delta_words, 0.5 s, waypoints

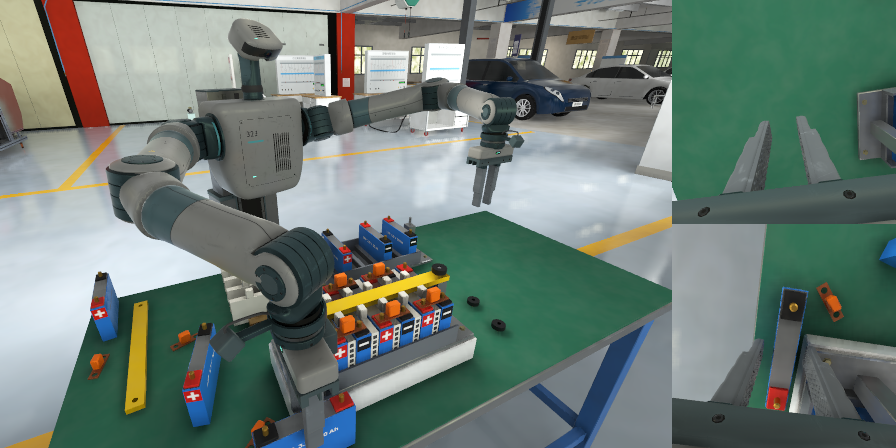R -49 449 306, 0 100 1, -43 -1 90, 50. L 437 360 928, 0 100 0, -91 0 -42, 32. Base. Camera 538, -1 42 91, 100 2 0

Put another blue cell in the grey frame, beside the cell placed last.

R down 8 ccw 1 close 33 L away 1 ccw 1 B500500500
